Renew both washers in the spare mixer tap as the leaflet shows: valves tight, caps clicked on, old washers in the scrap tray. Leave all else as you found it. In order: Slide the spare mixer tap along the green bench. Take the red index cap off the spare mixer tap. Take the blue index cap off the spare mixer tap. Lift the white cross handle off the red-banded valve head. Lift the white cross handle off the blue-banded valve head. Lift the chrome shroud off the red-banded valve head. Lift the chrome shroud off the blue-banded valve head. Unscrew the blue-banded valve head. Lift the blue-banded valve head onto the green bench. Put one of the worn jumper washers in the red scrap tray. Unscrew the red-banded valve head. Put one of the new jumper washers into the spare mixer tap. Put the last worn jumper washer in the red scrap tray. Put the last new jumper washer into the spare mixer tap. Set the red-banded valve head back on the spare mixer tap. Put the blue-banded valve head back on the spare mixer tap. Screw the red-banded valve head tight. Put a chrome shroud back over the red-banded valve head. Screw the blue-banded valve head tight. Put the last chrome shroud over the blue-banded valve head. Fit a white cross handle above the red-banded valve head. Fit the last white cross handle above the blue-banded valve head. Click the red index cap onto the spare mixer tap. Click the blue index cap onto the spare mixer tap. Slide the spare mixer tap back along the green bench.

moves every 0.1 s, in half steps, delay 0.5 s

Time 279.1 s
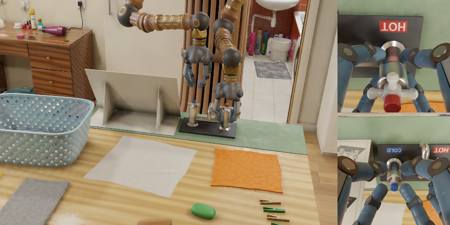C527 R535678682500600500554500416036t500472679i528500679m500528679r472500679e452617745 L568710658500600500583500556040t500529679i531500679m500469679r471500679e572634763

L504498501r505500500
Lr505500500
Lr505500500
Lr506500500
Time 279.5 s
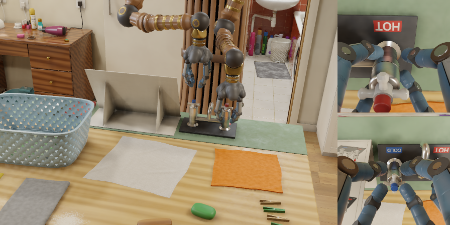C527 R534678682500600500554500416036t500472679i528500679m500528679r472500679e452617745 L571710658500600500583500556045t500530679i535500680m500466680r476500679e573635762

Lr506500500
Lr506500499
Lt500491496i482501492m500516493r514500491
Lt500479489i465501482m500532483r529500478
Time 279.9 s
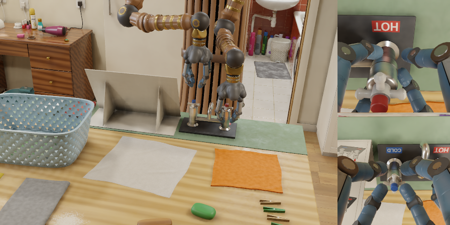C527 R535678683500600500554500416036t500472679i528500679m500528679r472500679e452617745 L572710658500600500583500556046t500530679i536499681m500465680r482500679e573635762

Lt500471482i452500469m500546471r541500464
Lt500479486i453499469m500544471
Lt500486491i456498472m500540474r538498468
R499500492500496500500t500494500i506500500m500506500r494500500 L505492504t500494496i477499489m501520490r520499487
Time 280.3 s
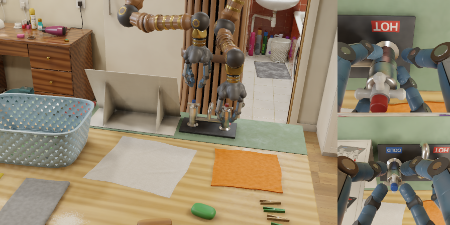C527 R535678682500600500554500416036t500472679i528500679m500528679r472500679e452617745 L572710658500600500583500556046t500530679i536499681m500465680r486500680e573635762

R496504471500490500500t500491500i509500500m500509500r492500500 L502492504t500501500i500500501m501500500r500500501
R491512451498488499500 Li501500500m501499500r499500500
R488522441498488499500 L499492504t500502500i502500500m500499500r499500500
R488534446500492500500t500499500e507482469 L496494505t500502500i501500499m500500499r499500499
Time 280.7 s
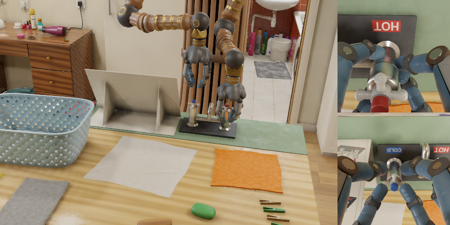C527 R534678682500600500554500416036t500472679i528500679m500528679r472500679e452617745 L571711657500600500583500556026t500515672i533502679m499470678r489503678e573635762

R492544460e509490479 L495496503t500504501i502500500m500499499r498500499
R496554479e512502495 L495498503t500510503i504499499m501496499r490498498
R498558493e512510507 L493498505500502500500t500513505m502494499r482497498
R500560503e512514510 L493498505t500511504i501498499m501497500r477496498
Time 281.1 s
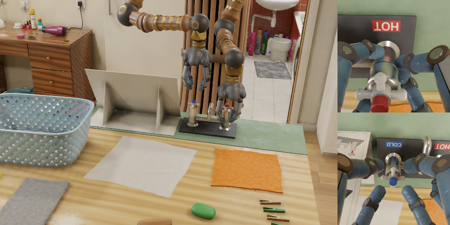C527 R533680676500600500559500419050t500464679i535500679m500535679r466500679e452615741 L571711658500600500583500556030t500517672i535502680m499467679r487502679e573635762

R502562504e512514510 L495498503t500506504i498499500m500500501r486498501
R502558501 L495500503t500503502i496499500m500503501r495500502
R502548501 L496500505i496500500m500504500
R500538503 L497500503t500501500m500504500r502501501
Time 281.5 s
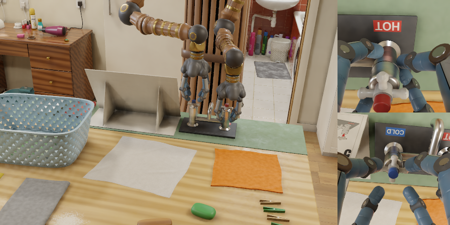C527 R531690666500600501562501421053t500463679i536500679m500536679r464500679e455613736 L571710658500600500583500556037t500522673i537502680m499465678r482503678e573634762

R500528503 L496498502499502502500r502500500
R500516503
R500506503 L499498504500500500500
hold
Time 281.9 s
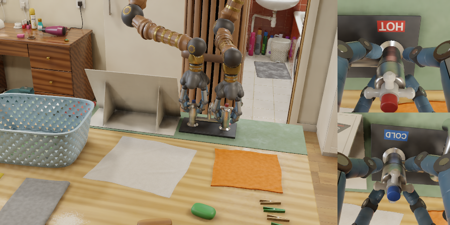C527 R531703666500600500562500421053t500463679i536500679m500536679r464500679e458616738 L569710658500600500584500555051t500533678i537500679m500462679r463500678e572634763

hold
Rt500501500i499500500m500499500r501500500
Rt500505500i495500500m500495500r505500500 Lt500496500i495500500m500505500r505500500
hold
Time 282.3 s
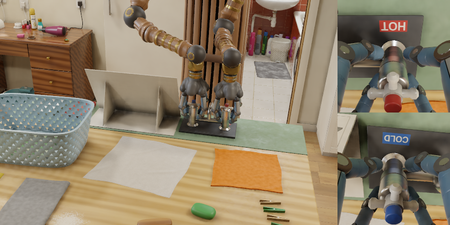C527 R531710666500600500562500421053t500463679i536500679m500536679r464500679e460617739 L568710658500600500584501554048t500534678i535500679m500466679r465500679e572634763

R502498501500502500500t500505500i495500500m500495500r505500500 L502498501500498500500t500496500i495500500m500505500
Rt500505500i495500500m500495500r505500500 Lt500496500i495500500m500505500r505500500
Rt500505500i495500500m500495500r505500500 Lt500501500i495500500m500506500r505500500
Rt500502500i495500500m500495500r505500500 Lt500499500i498500499m500502499r501500499
R500500503500502500500t500500499i499500500m500498500r501500500 L500500503500498500500t500488494i482500490m500519490r518500490
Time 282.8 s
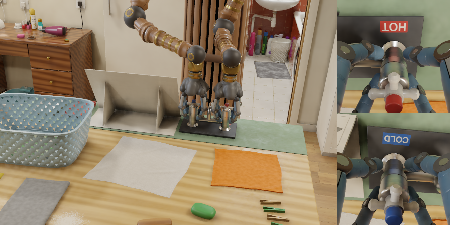C527 R531710666500600500562500421051t500465679i535500679m500535679r465500679e460617739 L568710659500600500584500554047t500533678i534500679m500467679r466500679e572634763

Rt500513494i482500491m500482491r518500491 Lt500475486i466500478m500534477r534500478
Rt500525486i465500478m500466478r534500478 Lt500468480i456499468m500545467r545500468
R502498501500502500500t500533479i454500466m500455466r545499466 L502496501500498500500r543500469
R504496501i456500468m499456468r543499468 L504494501i458500470m500543469r542500470
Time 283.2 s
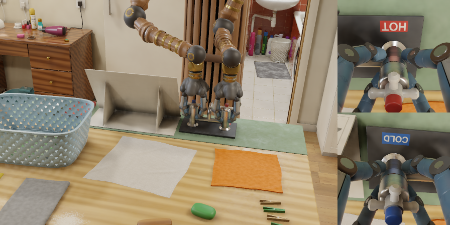C527 R531710666500600500561500421039t500471679i530500679m500529679r471500679e460617739 L568710658500600500583500555039t500530679i530500680m500471680r471500679e572634763

R507492501t500530481m499458470r541498470 L507492501
R513488500t500529481r540499471 L513492500
R518488500 L517492498
R523488498 L521492496
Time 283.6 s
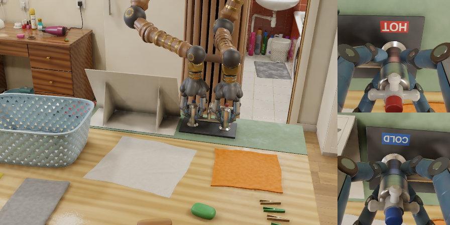C527 R531711666500600500560500420034t500473678i528500679m500527678r474501678e460618739 L568711658500600500583500556034t500527677i527500678m500473678r473500677e572634763

R525488497 L524492496
R525486497 L524492496497500500500
R521486499 L520492498
L510486500
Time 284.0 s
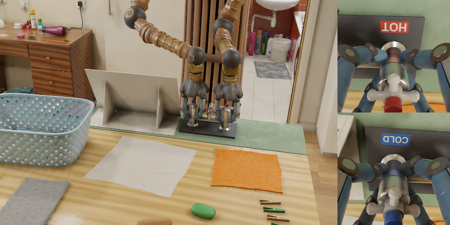C527 R531712666500600500560500420029t500475677i525498677m501524677r476501677e461618739 L568711658500600501582500557033t500527677i527500677m500474678r474500677e572634763

R507486501498500499500
hold
hold
R511486499 L509484502
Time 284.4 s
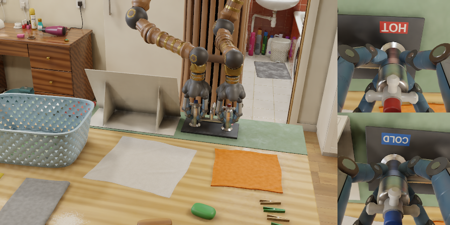C527 R535712666500600501560501420029t500475677i525498677m500524677r476501677e464618738 L572712658500600500582500557030t500525676i525500677m500475677r477500676e573635762

R521484496 L521482499
R539482493e523488472 L538480495
R552482491e532484464 L550480492
R564482488e544484461 L563484489
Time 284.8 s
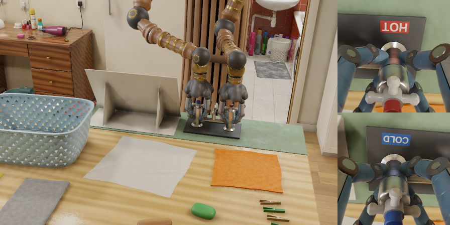C527 R536712665500600500560500420029t500475677i525499677m500524677r476501677e464618737 L573712657499600500582501557029t500525677i525501677m500476676r477501676e573635763

R568484486e551484459 L567484490
R565484486e553482461 L566484492
R560484490e551482467 L559484491
R548484492e543484473 L548486492
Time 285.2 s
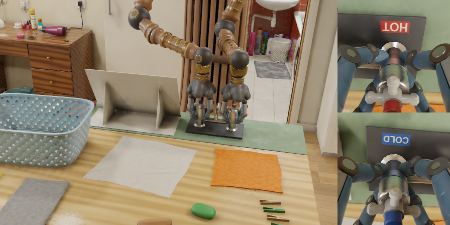C527 R540712665500600500560500420029t500475677i525498677m500524677r476501677e467617735 L577711656499600499582501557029t500525677i525501677m499476676r477502676e575635762

R536486494e533486478 L537486496
R521486496 L521486499
R513488500 L513486503
R506494502 L505492504
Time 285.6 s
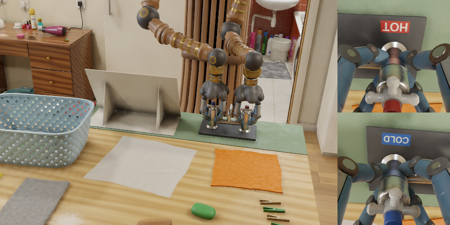C527 R555712661500600501560500420029t500475677i525499677m500524677r477501677e478614727 L592711653499600500582501557029t500525677i525501677m499476676r477502676e581637758

R503496503 L502494504
R500498503
L500496503
hold
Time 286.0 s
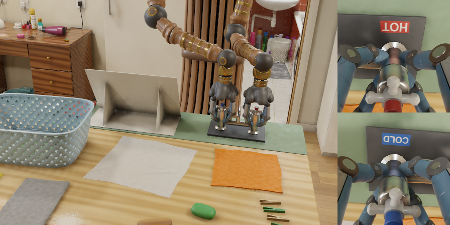C527 R564712659500600500560500420029t500475677i525499677m500524677r477501677e486612724 L600712651499600500582501557029t500525677i525501677m499477676r477502676e586638756

hold
Rt500516492i477501488m500478488r522500488 Lt500486492i478499488m500522488r521499488
R502498504500502500500t500501500i499500500m500499500r501500500 Lt500500499i499500500m500501500r501500500
Rt500499500i501500500m500501500r499500500 L502496504500502497500t500501500i501500500m500499500r499500500
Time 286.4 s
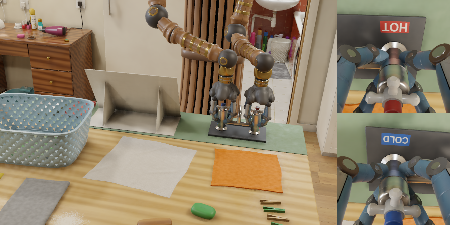C527 R564712659500600500560500420029t500475677i525498677m500524677r477501677e487612723 L601712651499600499583501556029t500525677i525501677m499476676r477502676e586638755

Rt500499500i501500500m499501500r499500500 Lt500501500i501500500m500499500r499500500
R502498504500502500500t500499499i501501499m499502499r499500499 Lt500501499i501500499m500499499r499500499
R499498504t500499498i502501499m500502499r499500499 L499496504500502500500t500502499i501501499m500499499r498500499
R498500506500502500500t500494499i507502500m500509500r492500500 Lt500507501i506500500m500493500r492499501
Rt500493500i509502501m500509502r490500501 Lt500508502i508500501m501491501r489499502
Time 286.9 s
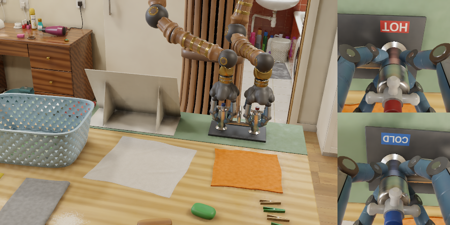C527 R564712659500600500559500419032t500473678i526498678m501524678r475501677e487612723 L601712651499600499583501556032t500527677i526501677m499475677r476502677e587638755

R496498505500502500500t500493501i507501502m500508502 L497496503500502500500t500506502m501491501r492499502
Rt500498501r496499501 L497496503m501496501r496499501
R497488503500502500500 L497486503t500501501i501499501m500499501
R499472504500504500500 L499472502
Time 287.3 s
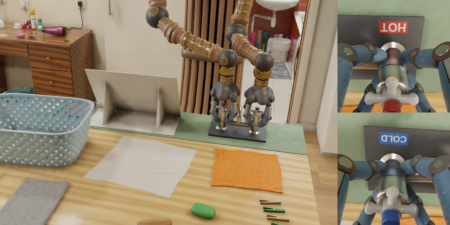C527 R565712659500600500559500419038t500469678i529498677m500527677r472501677e488612723 L601712651500600500583501555037t500528676i529501677m499472677r473502676e587639755

R499452504500506500500m500501500 L499454504
R497442503 L499440504500502500500
R497438503500502500500e482486488 L497436503
R499444504 L497444503
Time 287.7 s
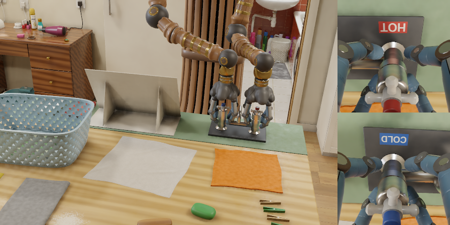C527 R565711659500600500558500418053t500463679i536500679m500535679r463500678e487612723 L601711651500600500584500554052t500535678i536501678m500463678r465500678e587639755

R499458502 L500460503
R499474502 L500474503
R499486502 L500486503
hold
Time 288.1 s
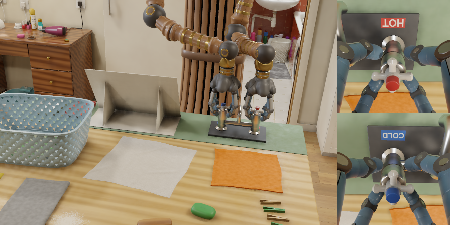C527 R564701659500600500555500416053t500463679i537500679m500536679r463500679e484612723 L601701651500600499584501554052t500536679i536500679m500464679r465500678e587638755

hold
L499498504
hold
hold
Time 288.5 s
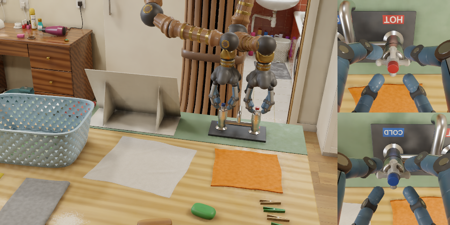C527 R564693659500600500555500416053t500463679i537500679m500536679r463500679e481610722 L601693651500600500584500554052t500536679i536500679m500464679r465500678e588639754

hold
R497498503 L496496505
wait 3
Rt500505500i494500500m500495500r504500500 L500500503t500495500i495500500m500505500r504500501
R499498504500502500500
Rt500505500i494500499r504500500 L500498503500498500500t500494500i494500500m500505500r504500500
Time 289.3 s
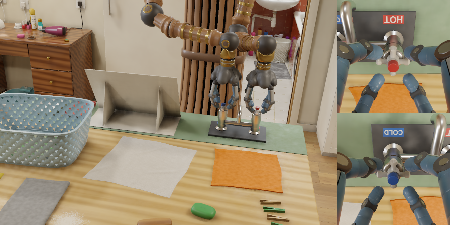C527 R564693659500600500555500416053t500463679i537500679m500536679r463500679e481610721 L601693651500600500584501554052t500536679i536500679m500464679r465500678e588639754

R499498502500498500500t500505500i494500499m500495500r505500500 Lt500495500i494500500m500505500r506500500
Rt500505500i494500500m500495500 L499498504500498500500t500495500i494500500m500505500r506500500e513502497
Rt500505500m500495500r505500500 Lt500495500i494500500m500505500
R499498504500498500500t500505500i495500500m500495500r505500500 L497498503498498499500t500495500i494500500m500505500r506500500
Rt500505500i494500500m500495500r505500500 L497498503t500495500i494500500m500505500r506500500
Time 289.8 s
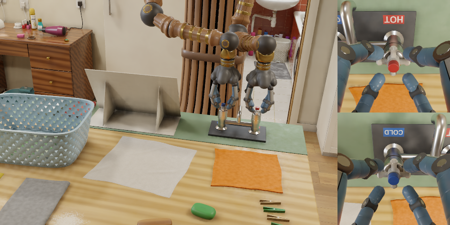C527 R564693660500600500554500416046t500467679i533500679m500533679r466500679e481610722 L601693651500600500584500554046t500532679i533500679m500467679r467500679e588639754

R497498503498498499500t500505500i494500500m500495500r505500500 L497498503500498500500t500495500i494500500m500506500r506500500
R499498502498498499500t500505500i494500500m500495500r505500500 Lt500495500i494500500m500506500r506500500
R499498502500498500500t500505500i494500500m500495500r505500500 L499498504500498500500t500494500i494500500m500506500r506500500
R499498502500498500500t500505500i494500500m500495500r505500500 Lt500494499i493500499m500506499r506500499
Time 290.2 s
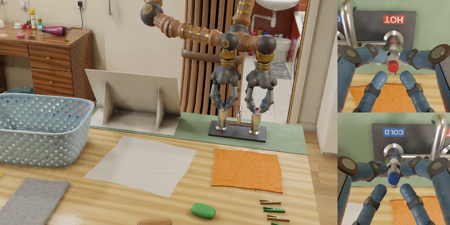C527 R564693659500600500555500416035t500473679i527500679m500528679r470500679e481610721 L601693651500600500584500555034t500526679i527500679m500472679r473500679e589639754

R500498503500498500500t500505500i494500500m500494500r505500500 L500498503500498500500t500499499i493500499m500506499r507500499
R500498503500498500500t500503500i499500499m500494500r505500500 L499498502500498500500t500500499i499500499m500506500r502500499
R499498502t500500499m500494500r506500500 Lt500494497i491500495m500507496r508500496
Rt500502499i496500498m500497499r502500499 Lt500484492i478500486m500518488r520500487
